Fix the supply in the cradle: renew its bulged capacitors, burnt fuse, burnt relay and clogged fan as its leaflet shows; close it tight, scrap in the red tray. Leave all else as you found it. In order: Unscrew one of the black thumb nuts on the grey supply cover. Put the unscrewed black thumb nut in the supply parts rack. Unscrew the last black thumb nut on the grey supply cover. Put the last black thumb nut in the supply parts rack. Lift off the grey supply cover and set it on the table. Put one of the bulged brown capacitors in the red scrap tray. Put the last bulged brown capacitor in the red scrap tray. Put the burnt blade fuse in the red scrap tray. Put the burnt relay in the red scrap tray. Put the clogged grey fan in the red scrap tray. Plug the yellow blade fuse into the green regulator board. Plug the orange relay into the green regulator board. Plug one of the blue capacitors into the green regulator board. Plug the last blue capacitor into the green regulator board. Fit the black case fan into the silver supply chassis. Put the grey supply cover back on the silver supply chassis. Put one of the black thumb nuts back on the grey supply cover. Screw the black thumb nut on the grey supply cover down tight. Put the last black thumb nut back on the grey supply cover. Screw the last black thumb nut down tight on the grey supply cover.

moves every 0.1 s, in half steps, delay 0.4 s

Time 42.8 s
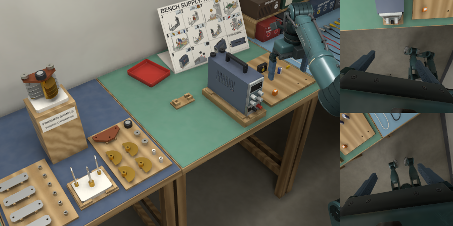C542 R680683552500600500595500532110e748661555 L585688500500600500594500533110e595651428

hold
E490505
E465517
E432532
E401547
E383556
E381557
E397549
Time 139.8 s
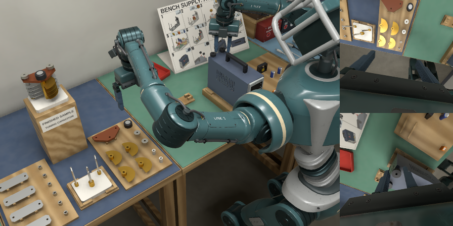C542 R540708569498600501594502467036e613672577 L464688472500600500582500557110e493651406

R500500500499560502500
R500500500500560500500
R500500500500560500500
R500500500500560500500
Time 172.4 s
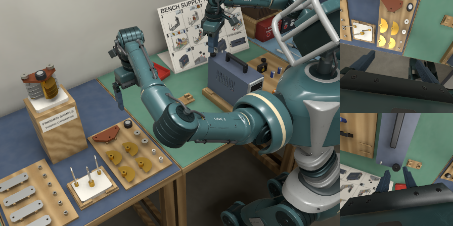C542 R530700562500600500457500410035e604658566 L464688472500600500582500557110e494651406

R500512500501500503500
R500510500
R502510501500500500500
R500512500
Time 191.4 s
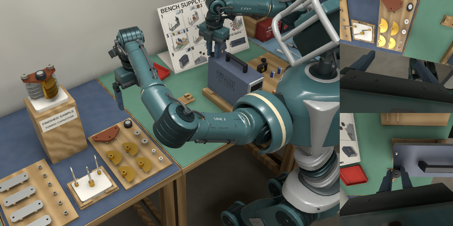C542 R530708562499600500584500446023e603669571 L464688472500600500582500557110e494651406

R500500500500422500500
R500500500502422501500
R500500500502420501500
R500500500500420500500
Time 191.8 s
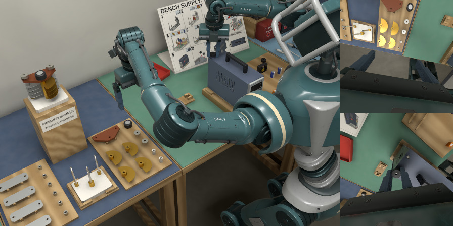C542 R530708562500600500600500503023e603670571 L464688472500600500582500557110e494651406

R500500500500422500500
R500500500501422498500
R500500500501440498500
R500500500500472500500
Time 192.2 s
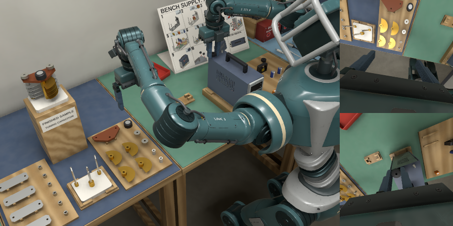C542 R530708562499600500581501559023e603671571 L464688472500600500582500557110e494651406

hold
hold
hold
hold
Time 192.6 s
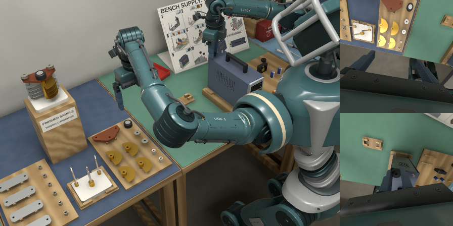C542 R530708562500600500544500590023e603672571 L464688472500600500582500557110e494651406

R500498500
hold
hold
R500500500
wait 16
R500500500500500500515
R500500500500500500513
hold
hold
hold
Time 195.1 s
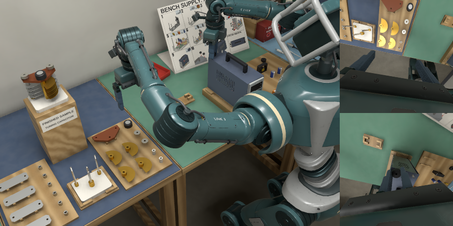C542 R530708562500600500543500590023e603672571 L464688472500600500582500557110e494651406

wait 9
R500500500500508500500
R500500500500530500500
R500500500500552500500
R500500500500560500500
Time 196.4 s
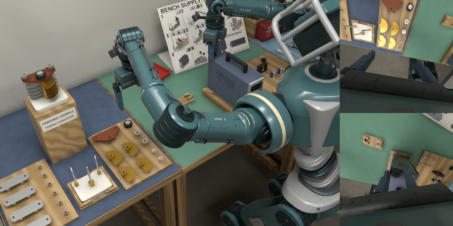C542 R530708562500600500543500590036e603672571 L464688472500600500582500557110e494651406

R500500500500560500500
R500500500500560500500
R500500500500562500500
R500500500499562502500
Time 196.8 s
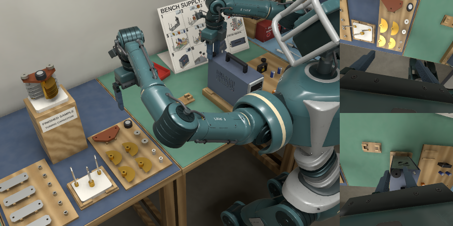C542 R530708562500600500570500571036e603671571 L464688472500600500582500557110e494651406

R500500500499560502500
R500500500500560500500
R500500500500560500500
R500500500500560500500
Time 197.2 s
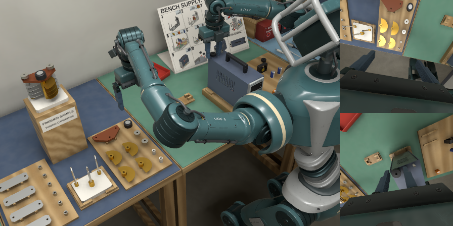C542 R530708562499600500595501532036e603671571 L464688472500600500582500557110e494651406

R500500500500560500500
R500500500500562500500
R500500500500560500500
R500500500499560502500
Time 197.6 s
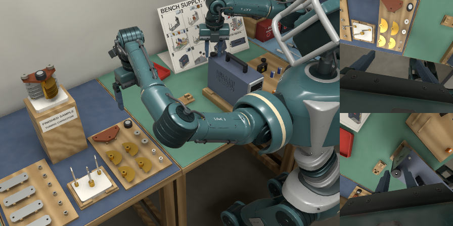C542 R530708562499600500599501487036e603670571 L464688472500600500582500557110e494651406

R500500500499560502500
R500500500500562500500
R500500500500562500500
R500500500500560500500
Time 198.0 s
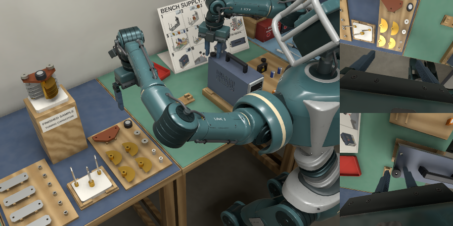C542 R530708562499600500583501444036e603669571 L464688472500600500582500557110e494651406

R500500500500560500500
R500500500500560500500
R500500500500560500500
R500500500499560502500
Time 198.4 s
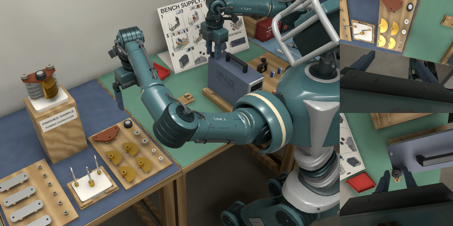C542 R530708562499600501548501412036e604668571 L464688472500600500582500557110e494651406

R500500500499560502500
R500500500500562500500
R500500500500562500500
R500500500500552500500
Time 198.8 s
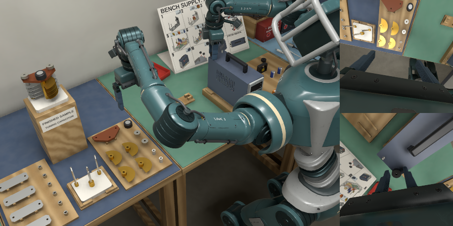C542 R530708562499600501504501400036e604667570 L464688472500600500582500557110e494651406

R500500500498528499500
hold
R500500500500502500500
hold
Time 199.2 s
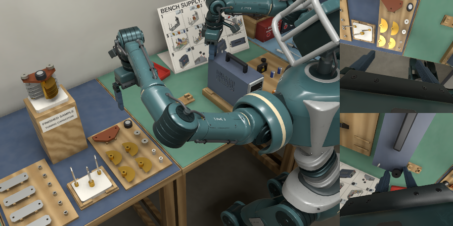C542 R530708563499600501461501408036e604666570 L464688472500600500582500557110e494651406

R500500500
hold
hold
R501500498500498500496
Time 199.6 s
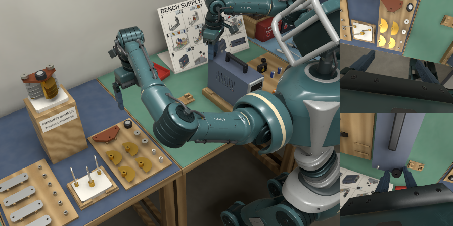C542 R530708563500600500457500410036e604666570 L464688472500600500582500557110e494651406

hold
R500500500500500500496
hold
R500500500500500500496
hold
R500500500500500500496
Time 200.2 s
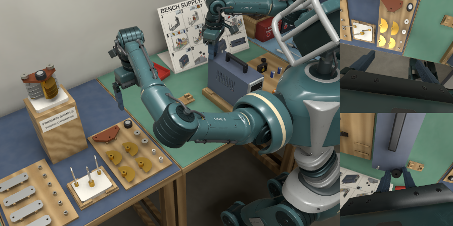C542 R530708562500600501457500410032e604666570 L464688472500600500582500557110e494651406

hold
R500500500500500500496
R500500500500500500505
hold
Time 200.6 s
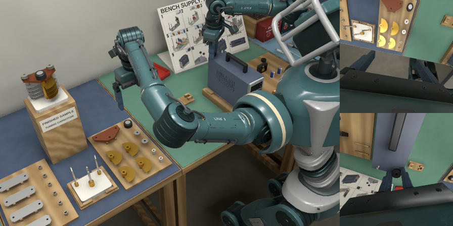C542 R530708562500600501457500410024e604666570 L464688472500600500582500557110e494651406

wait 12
R500500500500490500500
R500500500500460500500
R500500500500434500500
R500500500500424500500
R500500500500422500500
R500500500500422500500
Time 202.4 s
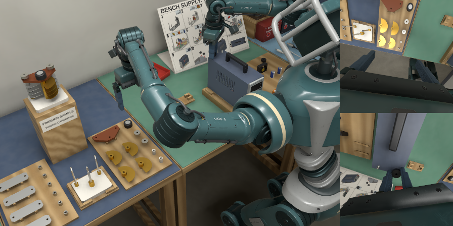C542 R530708562499600500464500407023e604667570 L464688472500600500582500557110e494651406

R500500500500422500500
R500500500500420500500
R500500500502420501500
R500500500502422501500
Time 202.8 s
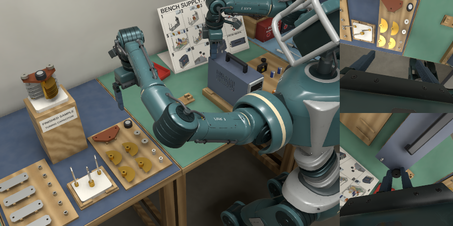C542 R530708562499600500520500402023e604668571 L464688472500600500582500557110e494651406

R500500500500422500500
R500500500500422500500
R500500500500422500500
R500500500501422498500
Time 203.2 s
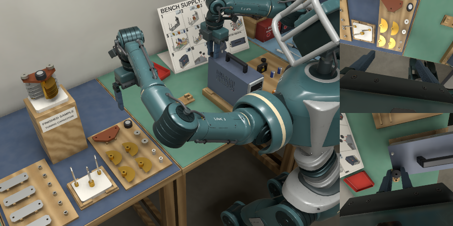C542 R530708562499600500572501431023e603670571 L464688472500600500582500557110e494651406

R500500500503422499500
R500500500500422500500
R500500500500422500500
R500500500500422500500
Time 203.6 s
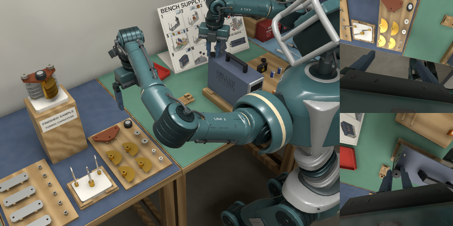C542 R530708562499600500599501483023e603671571 L464688472500600500582500557110e494651406

R500500500500420500500
R500500500500422500500
R500500500500422500500
R500500500500432500500
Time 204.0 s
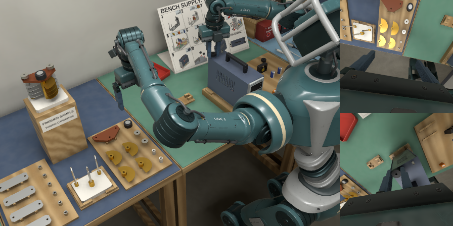C542 R530708562499600500591501542023e603672571 L464688472500600500582500557110e494651406

R500500500500462500500
R500500500500488500500
hold
hold
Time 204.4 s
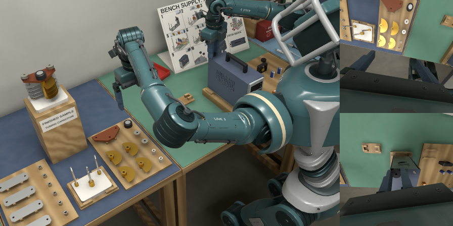C542 R530708562499600500552501585023e602673571 L464688472500600500582500557110e494651406

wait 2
R500498500
Re503488499
R500496500
R500500500e500504500
hold
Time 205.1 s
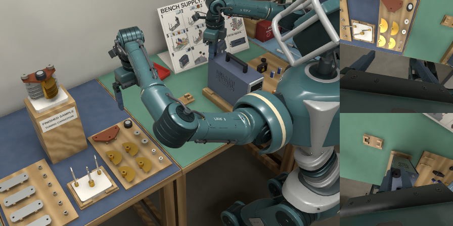C542 R530708562499600500543501590023e602673571 L464688472500600500582500557110e494651406

hold
hold
hold
hold
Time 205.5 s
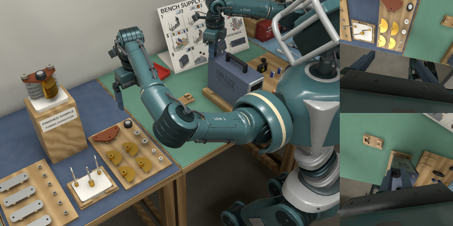C542 R530708562499600500543501590023e602672571 L464688472500600500582500557110e494651406

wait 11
R500500500500500500515
R500500500500500500513
hold
hold
hold
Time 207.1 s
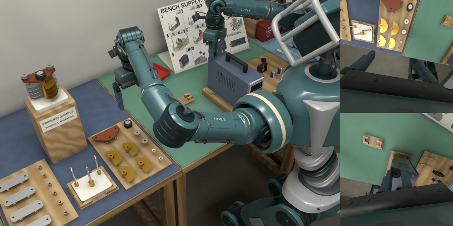C542 R530708562499600500543501590024e602672571 L464688472500600500582500557110e494651406

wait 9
R500500500500514500500
R500500500500538500500
R500500500500556500500
R500500500500560500500
R500500500500560500500
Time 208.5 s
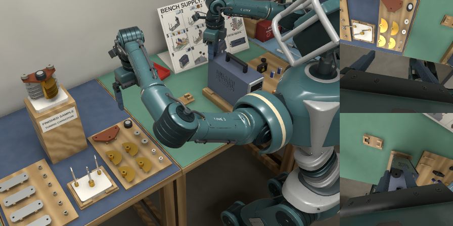C542 R530708562499600500544501590036e602672571 L464688472500600500582500557110e494651406

R500500500500560500500
R500500500499562502500
R500500500499562502500
R500500500500560500500
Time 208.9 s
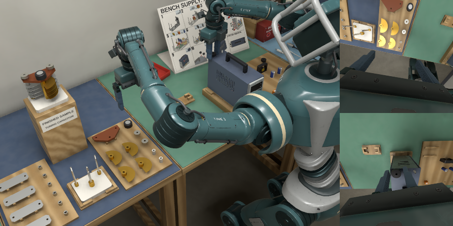C542 R530708562499600500576500565036e603672571 L464688472500600500582500557110e494651406

R500500500500560500500
R500500500500560500500
R500500500500560500500
R500500500500560500500
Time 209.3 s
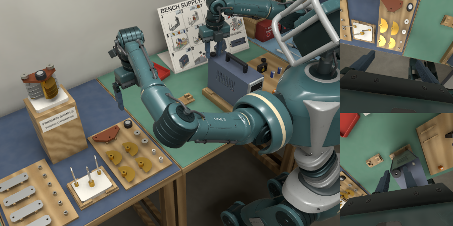C542 R530708562499600500597501523036e603671571 L464688472500600500582500557110e494651406

R500500500500560500500
R500500500499562502500
R500500500499562502500
R502500501500560500500
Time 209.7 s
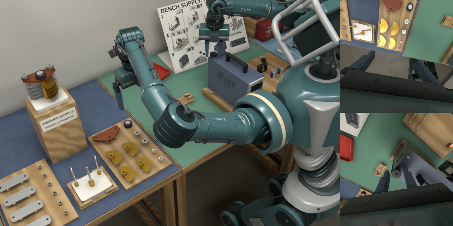C542 R530708562499600500597501477036e603670571 L464688472500600500582500557110e494651406

R500500500500560500500
R500500500500560500500
R500500500498560499500
R500500500500560500500
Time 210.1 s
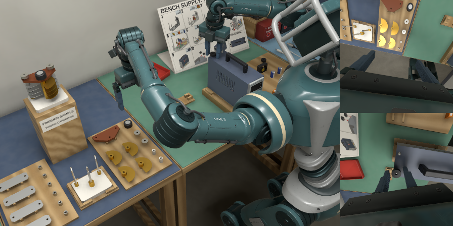C542 R530708562499600501577501436036e604669571 L464688472500600500582500557110e494651406

R500500500500562500500
R500500500500562500500
R499500502500560500500
R498500499500560500500
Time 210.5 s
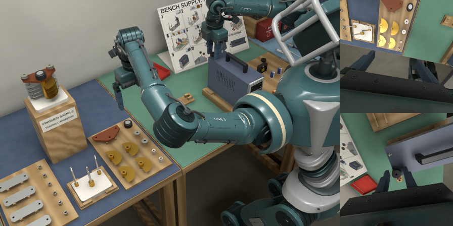C542 R530708562499600500540501408036e603668571 L464688472500600500582500557110e494651406

R498500499499560502500
R500500500499560502500
R502500501500546500500
R501500498500522500500
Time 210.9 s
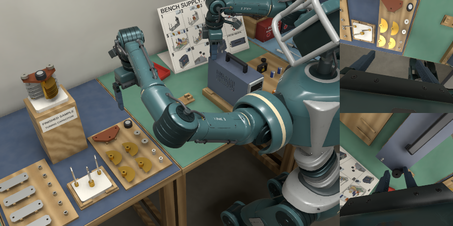C542 R530708563500600501494501400036e603667570 L464688472500600500582500557110e494651406

hold
hold
hold
hold
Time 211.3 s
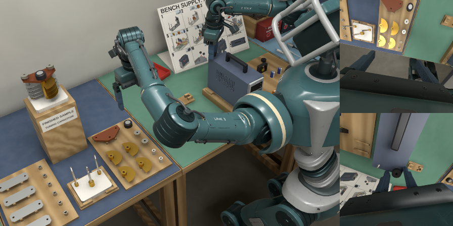C542 R530708563499600501458500409036e604667570 L464688472500600500582500557110e494651406

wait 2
R500500500500500500496
hold
R500500500500500500496
R500500500500500500496
hold
R500500500500500500496
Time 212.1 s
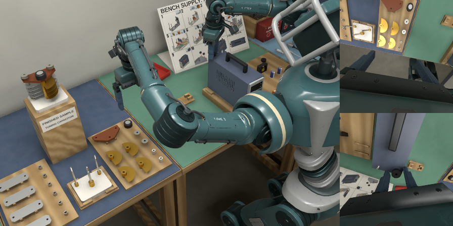C542 R530708562499600501457500410032e604667570 L464688472500600500582500557110e494651406

hold
R500500500500500500496
hold
R500500500500500500496
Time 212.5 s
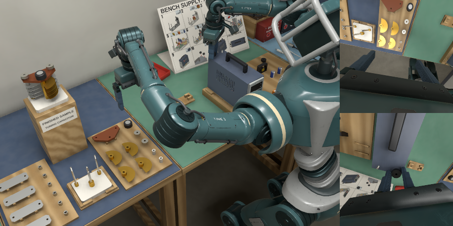C542 R530708562499600501457500410024e604667570 L464688472500600500582500557110e494651406

R500500500500500500505
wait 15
R500500500500482500500
R500500500500450500500
R500500500501430498500
R500500500501424498500
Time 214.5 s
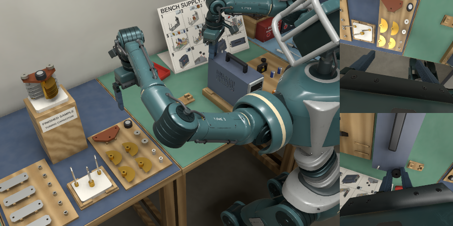C542 R530708562499600501457500410023e604667570 L464688472500600500582500557110e494651406

R500500500500422500500
R500500500500420500500
R500500500500420500500
R500500500500422500500
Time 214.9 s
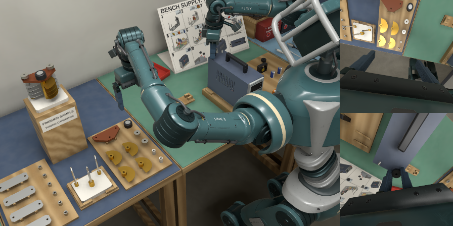C542 R530708562500600501495501400023e603668570 L464688472500600500582500557110e494651406

R500500500502422501500
R500500500502422501500
R500500500500422500500
R500500500500422500500
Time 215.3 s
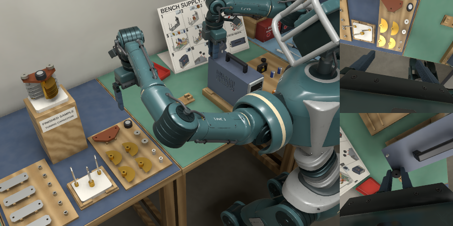C542 R530708562499600500552501415023e603669571 L464688472500600500582500557110e494651406

R500500500500420500500
R500500500500420500500
R500500500500422500500
R500500500500422500500
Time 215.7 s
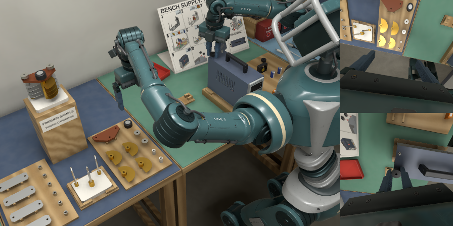C542 R530708562499600500591501459023e603671571 L464688472500600500582500557110e494651406

R500500500500422500500
R500500500502422501500
R500500500502422501500
R500500500501422498500
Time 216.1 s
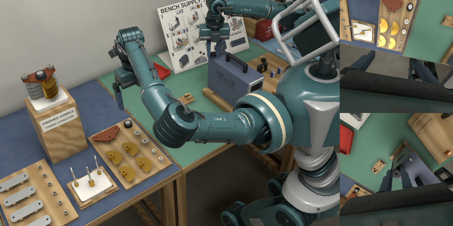C542 R530708562499600500598501518023e603672571 L464688472500600500582500557110e494651406

R500500500501422498500
R500500500500440500500
R500500500500472500500
hold
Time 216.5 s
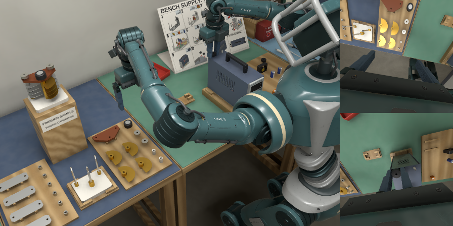C542 R530708562499600500576501565023e603673571 L464688472500600500582500557110e494651406

hold
hold
hold
R500498500
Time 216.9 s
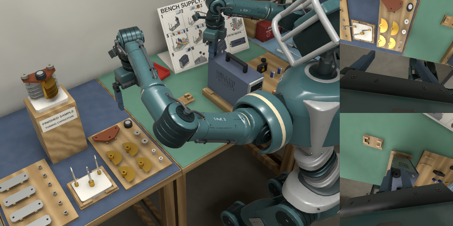C542 R530708562499600499543501590023e602673571 L464688472500600500582500557110e494651406

Re503488499
R500496500
R500500500e500504500
hold
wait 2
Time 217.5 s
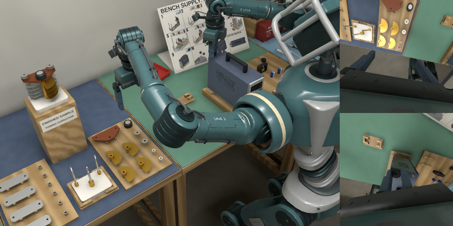C542 R530708562500600499543501590023e603672571 L464688472500600500582500557110e494651406

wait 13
R500500500500500500514
hold
hold
hold
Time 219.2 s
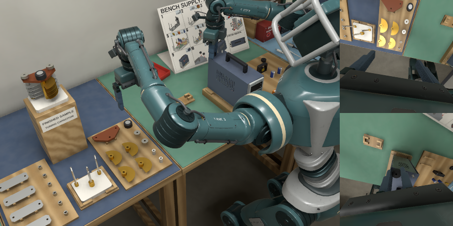C542 R530708562499600499543501590023e602673571 L464688472500600500582500557110e494651406

hold
hold
hold
hold
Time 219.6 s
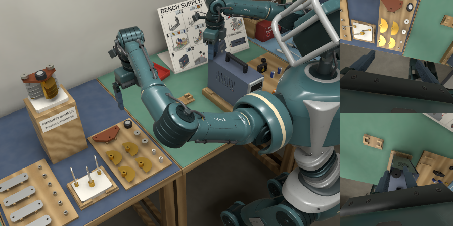C542 R530708562499600499543501590037e602673571 L464688472500600500582500557110e494651406

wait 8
Re503490499
hold
hold
Re501490498
hold
hold
hold
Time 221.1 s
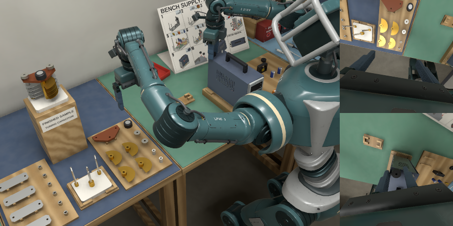C542 R530708562500600500543501590037e603671571 L464688472500600500582500557110e494651406

R499500502500514500500
R500500500500538500500
R500500500500556500500
R500500500500560500500
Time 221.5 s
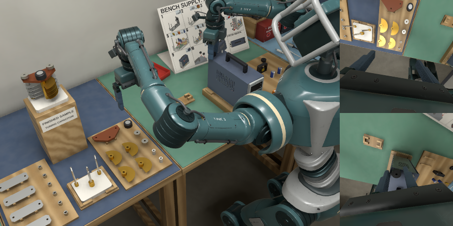C542 R530708562500600499543501590037e603670571 L464688472500600500582500557110e494651406

R500500500500560500500
R501500498500560500500
R499500497499562502500
R498500499499560502500
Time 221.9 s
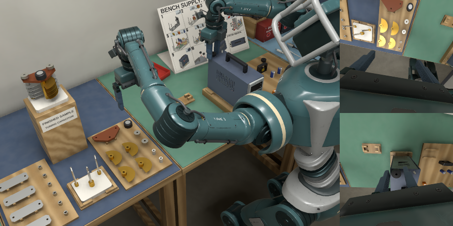C542 R530708562499600500573501568037e603669571 L464688472500600500582500557110e494651406

R499500502500560500500
R500500500500560500500
R500500500500560500500
R502500501500562500500
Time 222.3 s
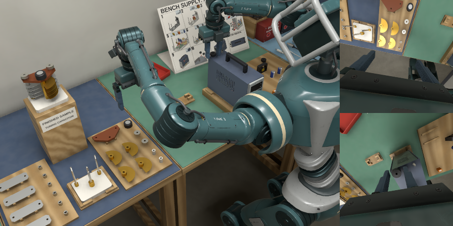C542 R530708562499600500596501529037e604669571 L464688472500600500582500557110e494651406

R500500500500562500500
R500500500500560500500
R500500500499560502500
R500500500499560502500
